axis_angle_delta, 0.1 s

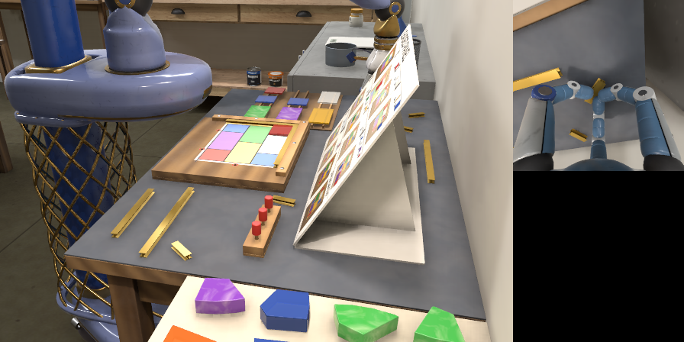R 649 231 2, -1 -1 -100, 72 69 -1, 5, tips 0 -17 132, 7 4 133, -6 4 133. Base. Camera 665 -1079 435, -24 86 -45, 97 26 -2

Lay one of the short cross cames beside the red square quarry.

position: 0.0 0.0 1.9; rotation: 0.70 -0.71 -0.04 0.1; gripper: 0.0; thumb: 0.0 0.1 0.0; index: -0.3 -0.1 -0.2; middle: 0.3 -0.2 -0.2
base: 0.0 0.0 0.0
